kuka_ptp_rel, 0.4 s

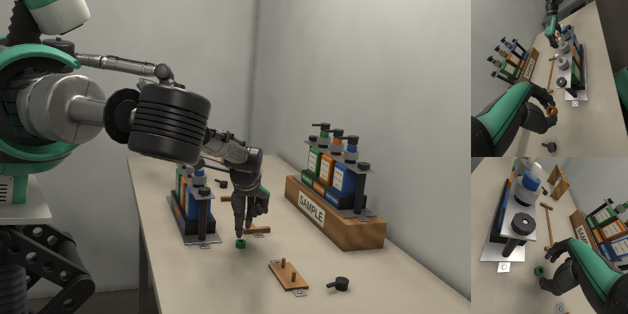R joints 112 69 -124 115 87 -32 -2, 473 -202 851, 0 -1 -100, 68 73 0, 40, tips 15 19 124, 24 74 125, 7 75 126, -10 40 66, -21 39 59. L joints 113 66 -109 105 118 -54 -41, 489 203 947, -1 1 -100, -35 94 1, 15, tips 15 -32 124, 24 -61 125, 6 -63 124, -10 -42 56, -22 -42 51. Torso joints 232. Base. Camera -45 -1045 1293, 48 83 -27, 87 -49 6

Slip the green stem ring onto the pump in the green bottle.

R: PTP_REL {A1 0.49, A2 0.35, A3 0.21, A4 0.42, A5 0.04, A6 -0.50, A7 0.08}
R: GRIP(40.3)
L: PTP_REL {A1 2.79, A2 -10.98, A3 4.69, A4 1.46, A5 4.91, A6 -3.72, A7 1.18}
L: GRIP(0.5)
SET_torso({t1 -2.7})
